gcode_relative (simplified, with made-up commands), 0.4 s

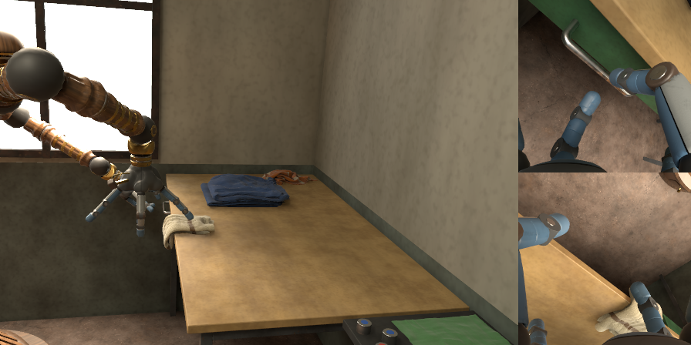R 347 -536 937, 0 0 -100, 58 82 0, 112, tips 0 -66 179, 144 0 159, 0 66 179, -146 0 158. L 822 30 753, 66 -50 -56, 45 -34 83, 23, tips 0 22 179, 142 0 161, 0 -21 179, -146 0 157. Base. Camera -463 -1674 1484, 73 63 -26, 66 -75 7

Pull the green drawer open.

T1 G91 G1 X0.0 Y0.0 Z0.0 A0.0 B0.0 C0.0 S112.3
T2 G91 G1 X2.7 Y-1.2 Z-1.8 A0.0 B0.0 C0.0 S23.7
